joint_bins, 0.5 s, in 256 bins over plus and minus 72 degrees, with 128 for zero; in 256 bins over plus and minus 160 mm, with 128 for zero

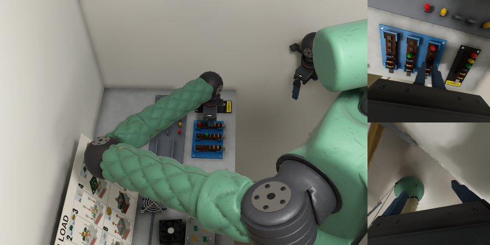R joints -19 28 16 131 35 -113 7, 424 -465 978, 1 1 -100, 1 -100 -1, 110. L joints 68 11 -104 94 66 -74 -53, 621 -165 899, 0 0 -100, 63 -78 0, 15. Torso joints 922. Base. Camera -105 630 2359, 44 -40 -80, -73 -68 -6

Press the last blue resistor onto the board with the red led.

128 128 128 128 128 128 128 255 127 128 128 126 127 129 127 22 128 128 128 128
